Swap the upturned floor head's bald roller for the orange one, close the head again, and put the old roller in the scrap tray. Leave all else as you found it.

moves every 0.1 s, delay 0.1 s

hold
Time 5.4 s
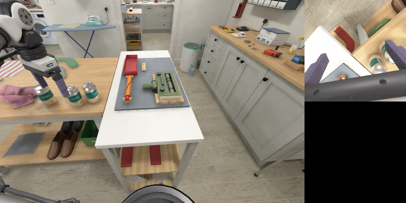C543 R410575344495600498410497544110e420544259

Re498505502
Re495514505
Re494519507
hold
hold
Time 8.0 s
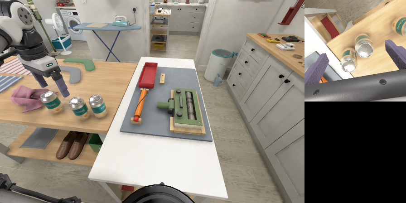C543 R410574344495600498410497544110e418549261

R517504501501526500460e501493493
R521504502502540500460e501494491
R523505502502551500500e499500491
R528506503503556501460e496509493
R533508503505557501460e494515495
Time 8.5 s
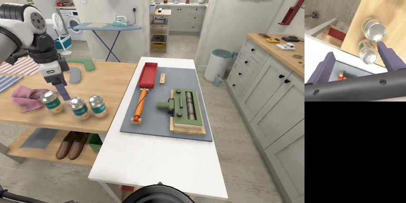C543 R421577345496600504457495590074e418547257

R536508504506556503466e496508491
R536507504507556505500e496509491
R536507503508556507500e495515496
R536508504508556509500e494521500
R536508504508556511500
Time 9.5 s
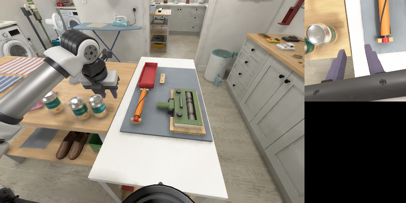C543 R460585349501594534599504487036e414564257

R537508502502553519500
R536508502501553520500
R536508501500553519500
R536508501498553519500
R535509501497554519500
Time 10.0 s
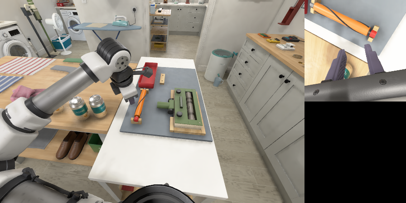C543 R480589349502594535535532412036e416566269

R535509500496554518500
R536508499494554516500
R536508499493555515500e518483531
R536509500492555514500e519484531
R535508500492555512500e522494535
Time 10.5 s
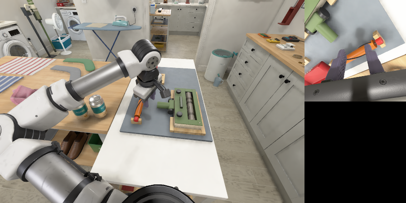C543 R500594349502597523434518427036e423562287

R536508499492556510500e524488531
R536508499492557508500e525490530
R536508499493557506500e526501532
R535509500494557505500e527496528
R529507500495556503500e524498523
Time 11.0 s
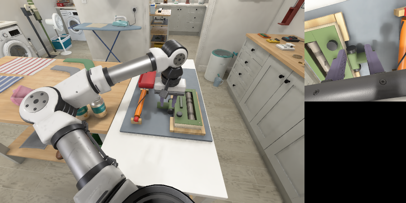C543 R520599349501600507403499523036e437558305

R524504500495554502500e519508521
R521505500497545501500
R518505501498533500500
R511502500499517500500
R503500500500505500500
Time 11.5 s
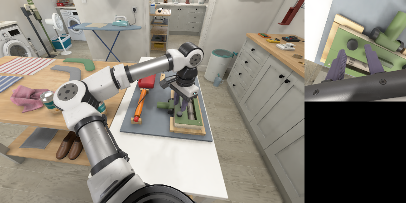C543 R532602349500600499450500587036e448561316

R500500500
R500500500
R500501500
R501508498
R502516497
R502521498
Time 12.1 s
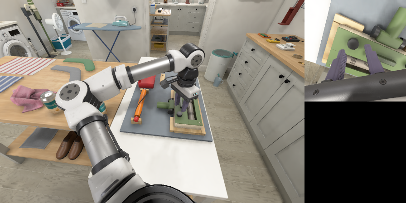C543 R532603348500600500451500587036e448562317

R502522498
R501517499
R500511500
R500506500
R500502500500499500500
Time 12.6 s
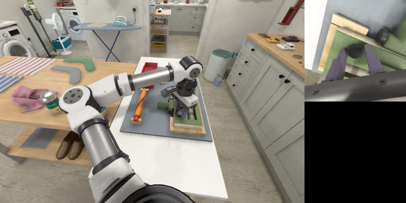C543 R533613347500600500451500587036e448567318

hold
hold
R500500500500500500464
hold
hold
hold
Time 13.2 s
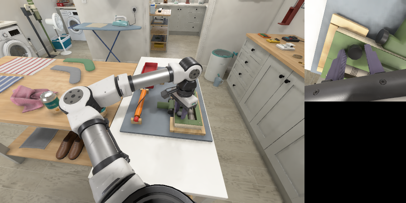C543 R533613347500600500450500587031e448567318

hold
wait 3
R500500500500493500500
R500500500500483500500
R500500500500466500500
R500500500500450500500
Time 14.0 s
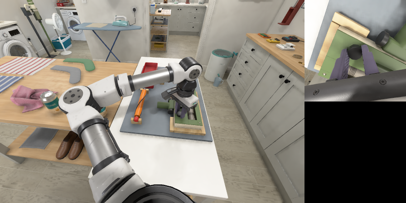C543 R533613347500600500441500580025e448566317

R500500499500443500500
R500500499500442500500
R500500499500442500500
R501500499500442500500
R501500499500442500500
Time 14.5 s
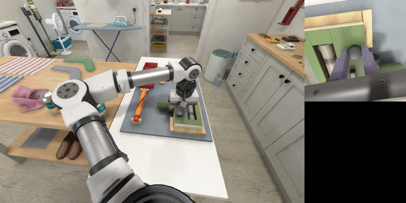C543 R533613348500600500400500491025e447559315

R501500499500442500500
R502500499500442500500
R502500499499442500500e503486497
R502500500499442500500e501498500
R502500500500442500500
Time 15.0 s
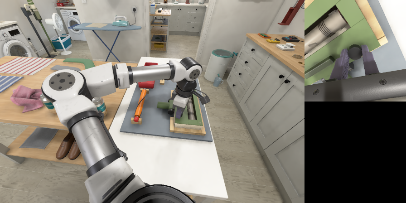C543 R533613347500600500463500407025e448551313

R502500500500442499500e500502501
R502500501500442499500e499503501
R502500501500442499500e500502501
R502500501500442499500e500503501
R502500501500442499500
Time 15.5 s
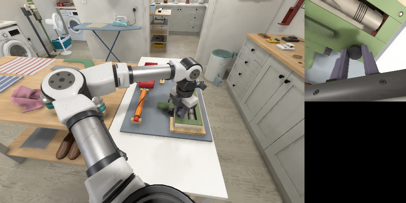C543 R533613347500600500565500424025e448550313

R501500502500442500500e500502501
R501500502500442500500e500505502
R501500502500442500500e500498499
R501500502501442500500e500500500
R500500502501441500500
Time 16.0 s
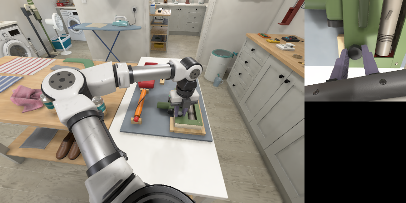C543 R533613347500600499597500523025e449550313

R500500502500441500500e499503501
R500500502500442500500e499503501
R500500501500442500500
R500500501500447500510
R499500501500474501507
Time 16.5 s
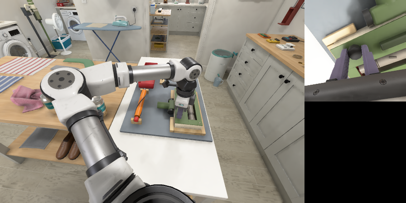C543 R533613347501600500524500597025e449549312

R499500501500505501500
R500500500500533500500e497514504
R501500499500551500500
R500500500500558500500
R500500500500559500500
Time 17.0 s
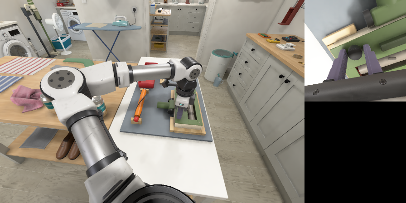C543 R533613347500600500542500591032e448550313

R500500500501559500500
R500500500501560500500
R500500500500560500500e499518505
R500500500500559500500
R500500500500559500500
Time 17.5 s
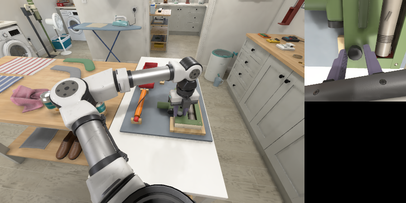C543 R533613347500600500600500501032e447559316

R500500500500560500500
R500500500500560500500
R500500500500559500500
R500500500500559500500
R500500500500559500500e500500500
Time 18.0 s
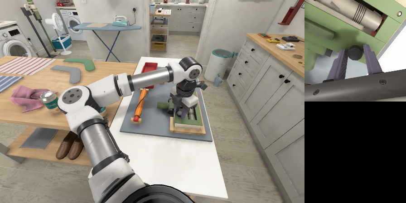C543 R533613347500600500545500411032e447567317

R500500500500559500500
R500500500500560500500
R500501500500560500500e500500500
R500500500500559500500e499491498
R500499500500559500500
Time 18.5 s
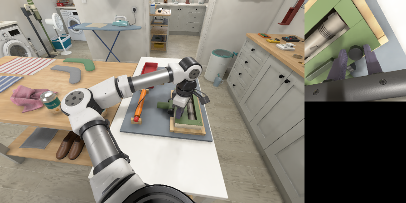C543 R533613347500600500439500421032e448568318

R500500500500559500500
R500501500500560500500e499498499
R500500500500560500500e499492498
R500499500500559500500
R500500500500554500468
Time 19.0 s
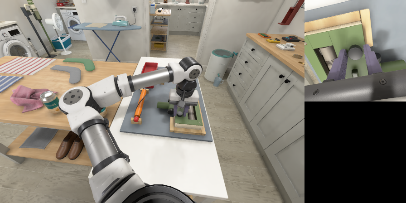C543 R533613347500600500402500521032e448567317

R500501500500527500500
R500500500500495500500
R500500500500467500500
R500500500500449500500
R500499500500442500500
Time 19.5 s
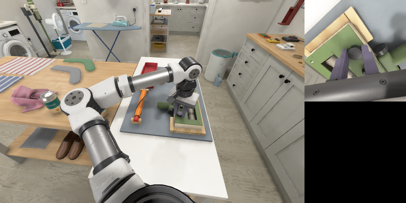C543 R533613347500600500410500544025e448568318

R500499500500441500500
R500499500500441500500
R501499500500440500500
R501499500500440500500
R501500500500441500500
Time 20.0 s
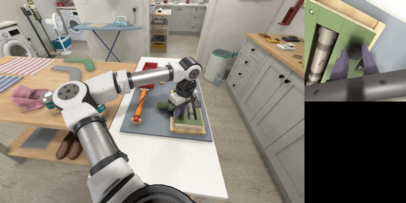C543 R533613347500600500421501439025e447560316

R501499500499441500500
R501499500499440500500
R501499500499440500500
R501499500500441500500e502492498
R501499501500441500500e500500500
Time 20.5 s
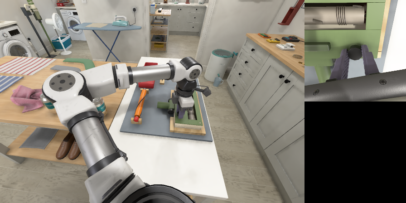C543 R533613347500600500521500402025e448551313

R501500501500441500500e500499500
R501500501500440500500e500501501
R501500501500440500500
R501499501500441500500e500502501
R501499501500441500500e499504501
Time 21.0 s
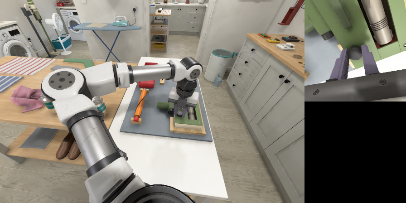C543 R533613347500600500597500476025e449549313

R500499501500440500500e500500500
R500499501500440500500e499501500
R500499501500441500500e500498499
R500500501500441500500e500503501
R500500501500440500500e500499500
